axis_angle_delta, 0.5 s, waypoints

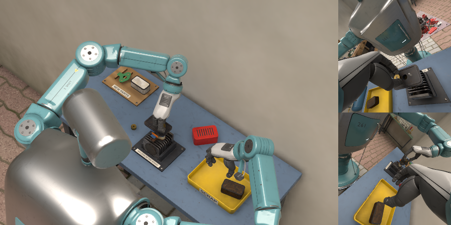R 438 -227 183, 0 1 -100, -1 100 1, 53, tips 15 13 125, 21 81 125, 4 80 126. L 454 35 166, 1 1 -100, 94 35 1, 11, tips 15 -31 124, 21 -57 125, 4 -58 126. Base. Camera -411 -739 1680, 47 41 -78, 66 -75 1

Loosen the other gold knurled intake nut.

right position: 0.0 0.0 -0.1; rotation: -0.71 0.70 -0.02 0.1; gripper: 5.3; thumb: 0.0 0.0 0.0; index: 0.0 0.0 0.0; middle: 0.0 0.0 0.0
left position: 0.0 -0.3 0.0; rotation: -0.01 0.00 1.00 65.7; gripper: 0.0; thumb: 0.3 -2.5 -0.9; index: -0.1 1.5 -0.7; middle: 0.1 1.1 -0.5
base: 0.0 0.1 0.0
